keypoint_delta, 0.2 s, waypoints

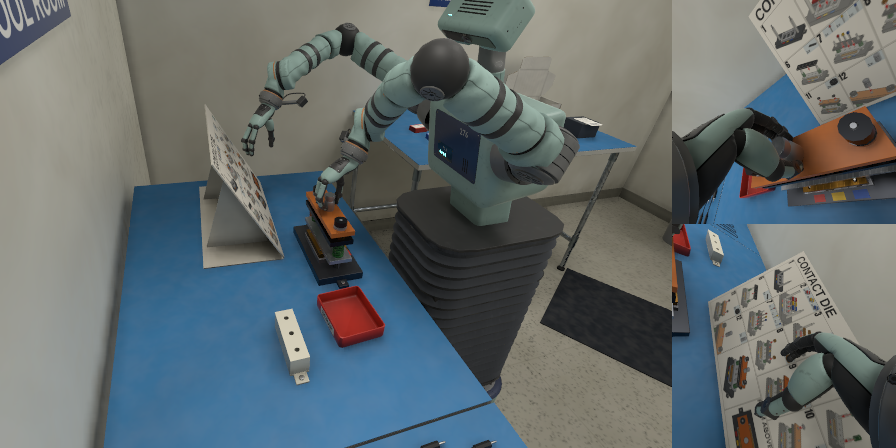R -176 430 1053, -1 100 0, -58 0 -81, 70, tips 12 -2 104, 20 80 105, 6 81 105. L 20 468 836, 0 100 1, 73 -1 68, 27, tips 13 -19 104, 20 -59 105, 5 -58 105. Base. Camera 619, 4 53 85, 100 -7 0

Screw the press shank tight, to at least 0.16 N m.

R500500499500500501500500501t500500500i500500500m500500500 L499499501487501499513501497t500496500i500505500m500505500 B500500500
